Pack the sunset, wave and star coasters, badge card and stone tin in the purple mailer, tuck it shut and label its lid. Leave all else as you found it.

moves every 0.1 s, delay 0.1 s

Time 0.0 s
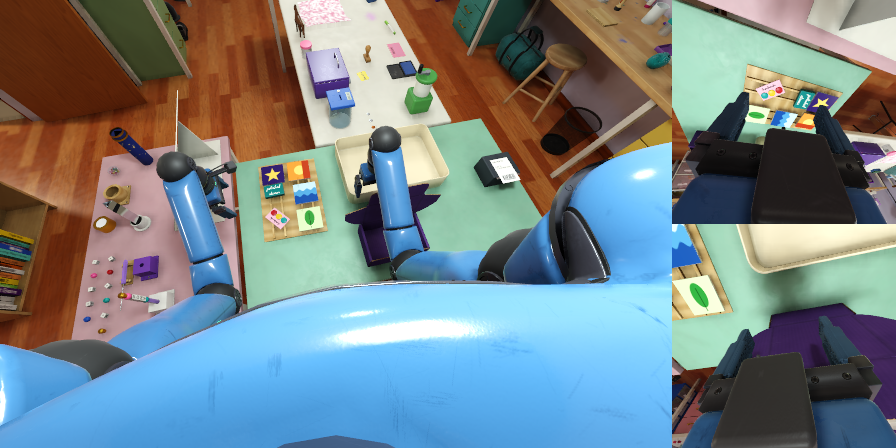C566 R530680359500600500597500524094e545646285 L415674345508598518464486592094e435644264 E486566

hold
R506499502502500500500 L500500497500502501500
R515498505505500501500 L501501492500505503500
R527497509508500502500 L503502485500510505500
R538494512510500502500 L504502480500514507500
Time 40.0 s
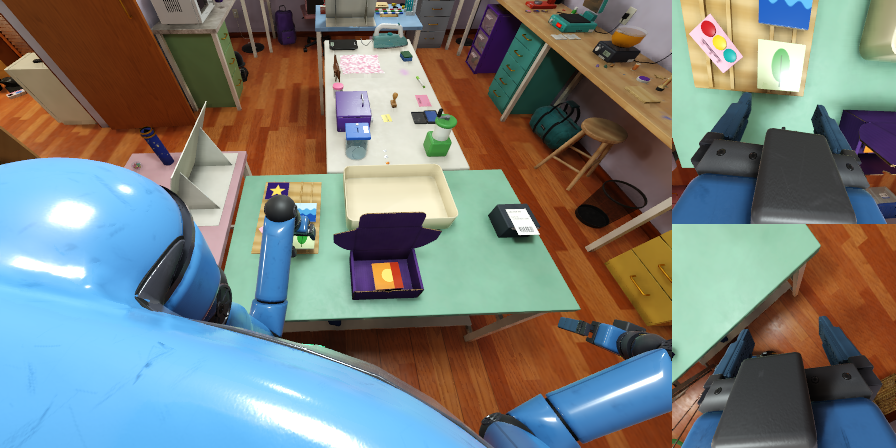C556 R656668282520591538589500454094e579649230 L466680363504596529600498493093e459653272 E528556

L489519550505497500500
L495520552505497500500
L499521552506497499500
L503520550506497499500
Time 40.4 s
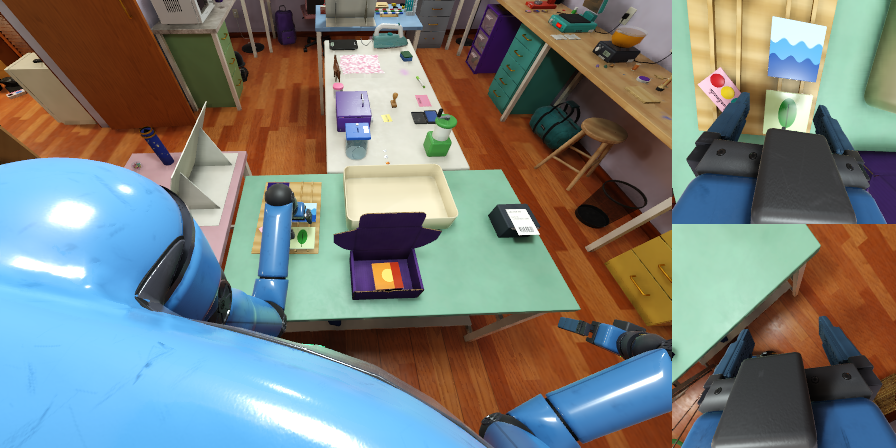C556 R656668282520591537589500454094e579649230 L463689385504593535600497496093e459651286 E528556

L505518543506497499500
L506515536505498499500
L506511526504498499500
L505507518
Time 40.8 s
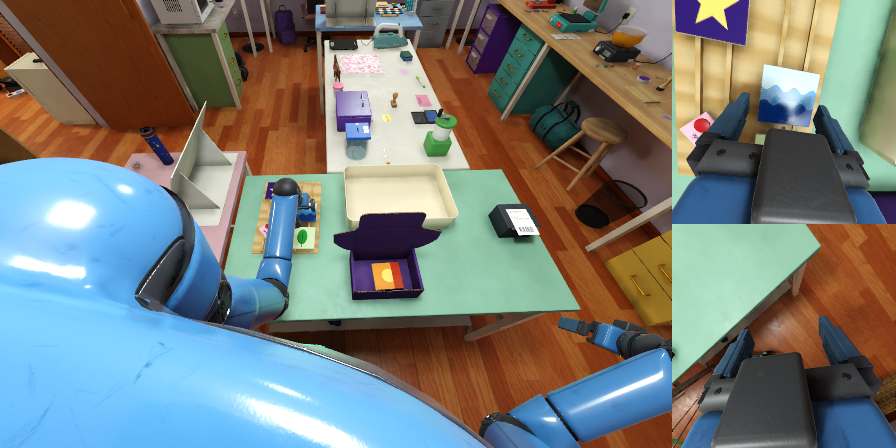C556 R656668282520591537589500454094e579649229 L466695401504591541600496500093e460648297 E528556

L502504510502499500500
hold
hold
hold
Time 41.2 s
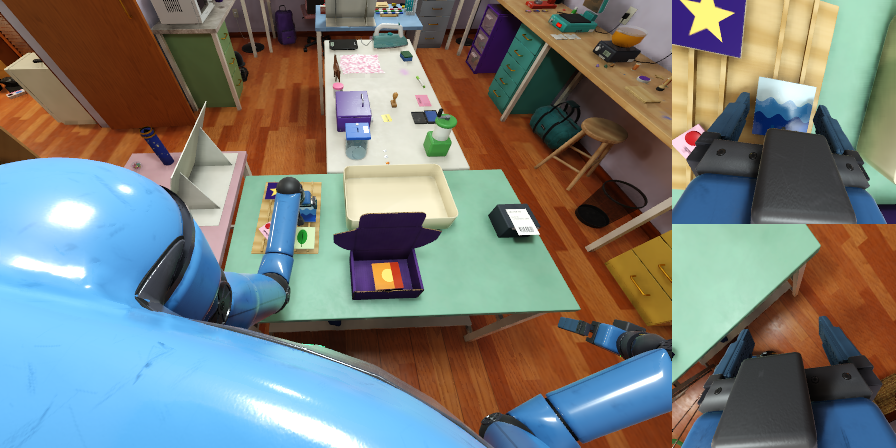C556 R656668282520591537589500454094e579649230 L466696404504590543600496500093e460647299 E528556

L501510500
L501520501499500500500
L501519501
L500513501
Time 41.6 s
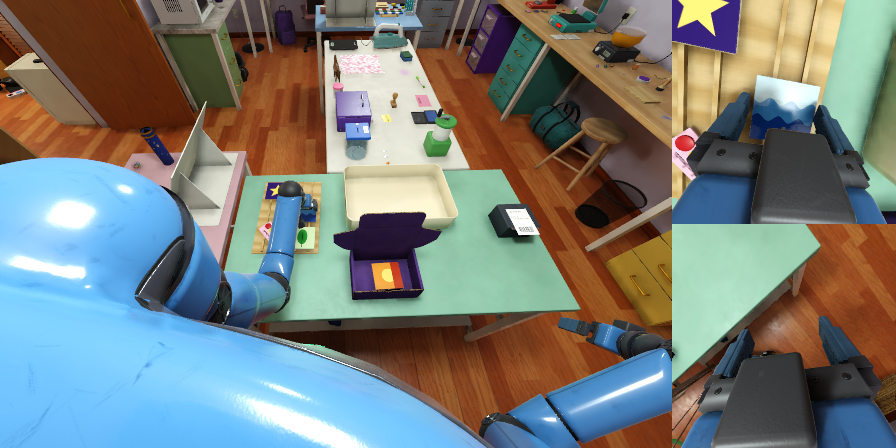C556 R656668282520591537589500454094e579649230 L466703404504591542600496500093e460647299 E528556

L500509499
L499506499
L500505499
L501505499
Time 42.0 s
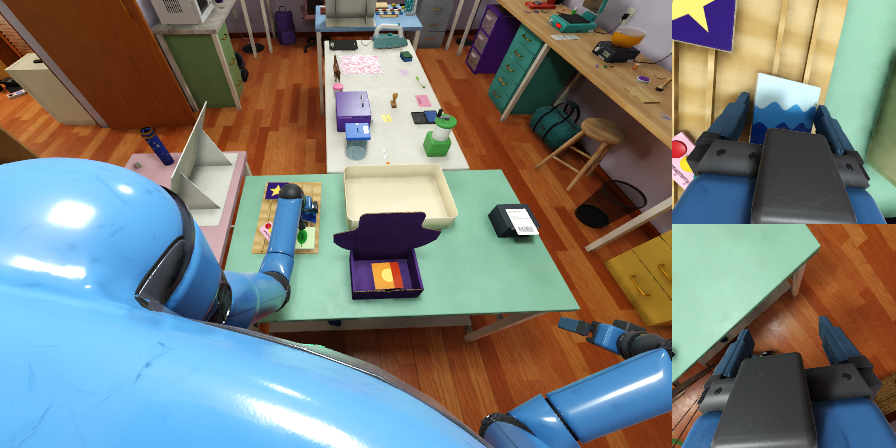C556 R656668282520591538589500454094e579649230 L467704405504590543600495501093e460647300 E528556

L503505499
L505504499
L506504499
L506503500
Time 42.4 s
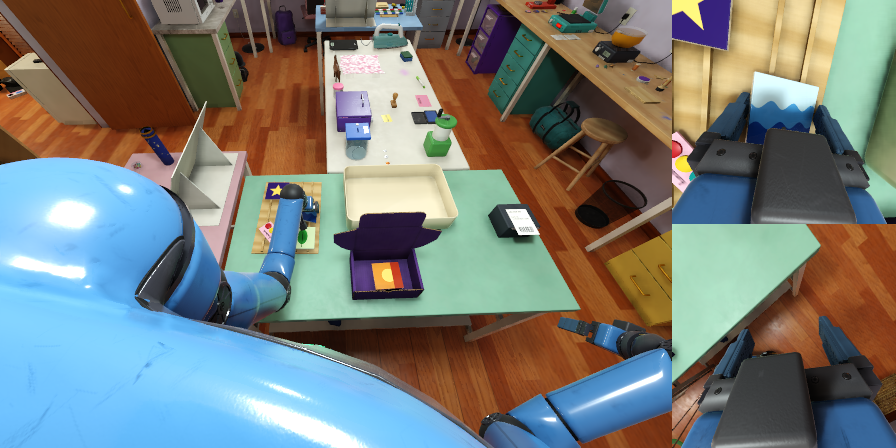C556 R656668282520591538589500454094e579649230 L469705404504591542600495500093e461647300 E528556

L506501500
L505501500
L503501500
hold
